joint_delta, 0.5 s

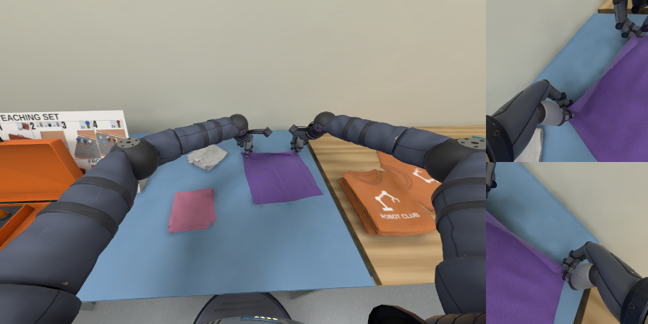R joints 88 43 -104 72 79 -47 29, 678 -280 23, -11 0 -99, 99 12 -11, 0, tips 15 45 122, 23 57 125, 5 53 122, -10 43 56, -22 42 51. L joints 83 3 -96 55 67 -56 46, 675 -53 23, -11 -1 -99, -96 27 10, 0, tips 14 -39 126, 26 -50 126, 7 -51 126, -10 -43 56, -22 -42 50. Torso joints 618. Base. Head -3 46. Camera 131 -4 531, 70 -4 -72, -5 -100 0

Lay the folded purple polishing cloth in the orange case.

R495491503483500506494502t500492502i500503500m501507502r500499504l501498506 L498490499479495503497500t501499498i498495500m499495499r500501504l501501503 B500500500
